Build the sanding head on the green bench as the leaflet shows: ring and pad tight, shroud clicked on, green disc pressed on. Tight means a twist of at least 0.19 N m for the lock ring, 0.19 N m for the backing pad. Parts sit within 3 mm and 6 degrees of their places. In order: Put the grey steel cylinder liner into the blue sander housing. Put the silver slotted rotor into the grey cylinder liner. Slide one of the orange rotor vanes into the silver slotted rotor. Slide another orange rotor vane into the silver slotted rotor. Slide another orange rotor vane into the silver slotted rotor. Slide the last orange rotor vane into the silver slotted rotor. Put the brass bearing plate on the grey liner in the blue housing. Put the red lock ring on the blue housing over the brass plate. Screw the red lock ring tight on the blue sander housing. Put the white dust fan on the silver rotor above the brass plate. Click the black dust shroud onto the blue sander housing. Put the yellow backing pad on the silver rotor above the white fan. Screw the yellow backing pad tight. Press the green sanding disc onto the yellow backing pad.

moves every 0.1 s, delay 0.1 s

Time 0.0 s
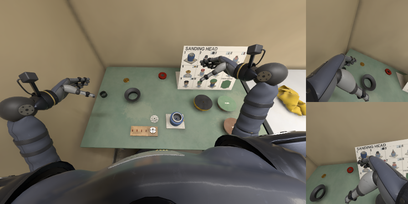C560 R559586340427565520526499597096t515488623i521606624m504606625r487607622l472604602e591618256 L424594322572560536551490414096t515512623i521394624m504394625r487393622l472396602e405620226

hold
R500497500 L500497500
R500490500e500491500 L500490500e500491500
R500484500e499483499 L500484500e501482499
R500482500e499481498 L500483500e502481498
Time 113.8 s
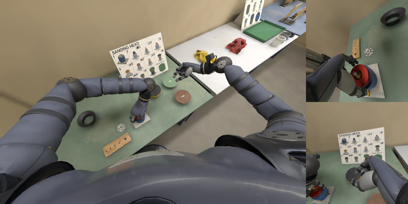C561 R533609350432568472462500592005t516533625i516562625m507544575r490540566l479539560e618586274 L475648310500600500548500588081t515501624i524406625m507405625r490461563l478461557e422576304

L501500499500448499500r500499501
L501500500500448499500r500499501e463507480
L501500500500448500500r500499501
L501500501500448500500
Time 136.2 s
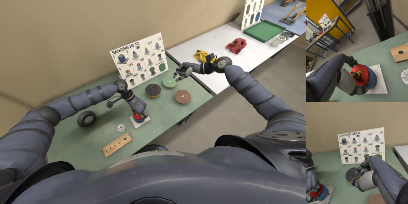C561 R533609350432568472462500592005t516533625i516562625m507544575r490540566l479539560e618586274 L476649310501600500421500562062t519495625i523417625m504419625r490458557l478458551e396589283

L499499499500514500500t491475497m502513497r500499499
Lt488475497
Lt486475497m502512497
Lt485475497
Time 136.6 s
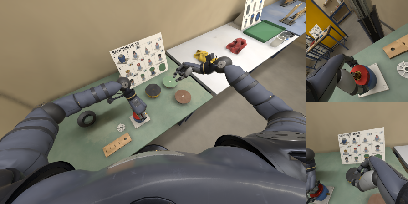C561 R533609350432568472462500592005t516533625i516562625m507544575r490540566l479539560e618586274 L476649310501600500434500575062t523495625i523418626m505419626r490457556l478458551e399589286

Lt493486499i500508499m501508498
L500500500t498498500i500501500m500501500
Lt500501500i500499500m500499500
L500500501t500502500i500497500m500497500
Lt499503500i500496500m500497500
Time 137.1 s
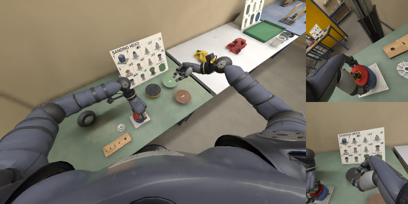C560 R533609350432568472462500592005t516533625i516562625m507544575r490540566l479539560e618586274 L476649310501600500434500575064t524497625i523417626m504418626r490457556l478458551e399589286

Lt498506500i500492500m500492500r500501501l500501501
Lt495506500i500491500m501489500r500501502l500500503
Lt494502500r500502506l501502505
Lt495498500m502496500r500501504l501501503
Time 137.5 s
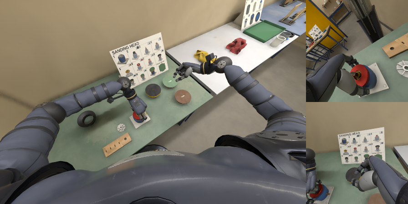C561 R533609350432568472462500592005t516533625i516562625m507544575r490540566l479539560e618586274 L476649310501600500435500576078t521502625i523409626m504410626r490458557l478459552e400589287

Lt497498500r500503504l501502505
Lt498499500r500502503
L500498500i501500500r500501503
L500494499r500500502l500500502
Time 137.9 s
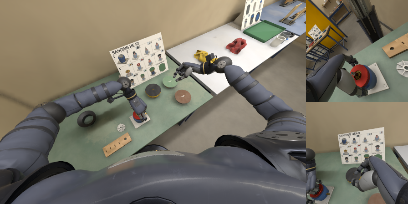C561 R533609350432568472462500592005t516533625i516562625m507544575r490540566l479539560e618586274 L476649310501600500435500576080t516501625i523406626m506406626r490461562l479461558e400589287

L500487499
L499479500r500499502
L499474500
L500474500
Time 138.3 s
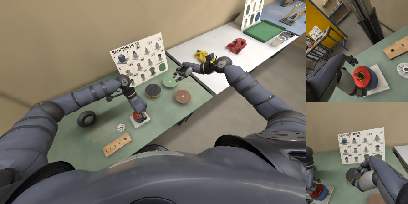C561 R533609350432568472462500592005t516533625i516562625m507544575r490540566l479539560e618586274 L476644310501600500435500576080t515501625i524406626m506406626r490461565l478461560e399587287

L500478500
L500484500
L500489500
L500495500
